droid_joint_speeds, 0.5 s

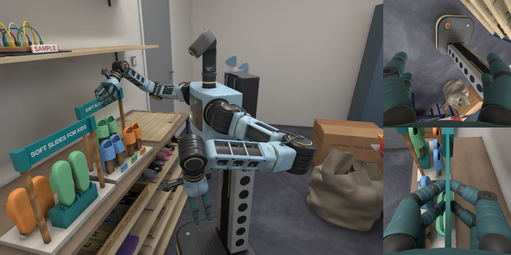R joints 70 58 -39 107 -82 74 -101, 526 -165 324, 46 64 -62, 82 -57 3, 0, tips 18 -6 131, 19 9 130, -19 8 130, -19 -6 129. L joints 104 118 -95 123 -69 105 -78, 241 414 137, -13 -37 -92, 6 -93 36, 112, tips 19 66 131, 19 -66 131, -19 -66 131, -19 66 131. Torso joints 658. Base. Camera 399 956 594, -25 -90 -37, -96 27 -2

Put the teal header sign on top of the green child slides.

[0.13, -0.06, -0.03, -0.04, -0.04, 0.15, 0.07, 1.00, 0.001, 0.007, -0.008, 0.000, 0.002, 0.008, 0.000, 0.002, 0.005, 0.000, 0.002, -0.002, 0.00, 0.01, 0.00, 0.01, 0.00, 0.00, -0.01, 0.00, 0.000, 0.000, 0.000, 0.000, 0.000, 0.000, 0.000, 0.000, 0.000, 0.000, 0.000, 0.000, 0.000, 0.000, 0.000, 0.000]
